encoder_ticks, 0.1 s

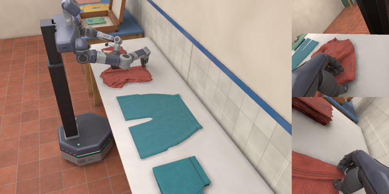R joints 6 76 -90 41 113 -51 -54, 615 55 35, 1 6 -100, 25 97 6, 29, tips 15 25 124, 21 69 125, 4 69 125, -13 69 122, -28 71 109. L joints 54 65 -97 93 108 -78 -85, 362 124 24, -5 -9 -99, 48 87 -11, 32, tips 15 -23 124, 21 -70 125, 4 -70 125, -13 -71 121, -28 -73 109. Torso joints 541. Base. Camera -24 -1840 1226, 26 74 -62, 95 -33 1
2118,2912,1025,2515,3336,1468,1430,29,15,25,124,21,69,125,4,69,125,-13,69,122,-28,71,109,2667,2793,943,3103,3277,1163,1084,32,15,-23,124,21,-70,125,4,-70,125,-13,-71,121,-28,-73,109,541,0,0,2048

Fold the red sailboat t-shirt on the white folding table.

2113,2903,1010,2500,3356,1481,1410,29,15,25,124,21,69,125,4,69,125,-13,69,122,-28,71,109,2666,2792,929,3096,3278,1176,1074,32,15,-24,124,21,-70,125,4,-70,125,-13,-71,122,-28,-74,109,541,0,0,2048
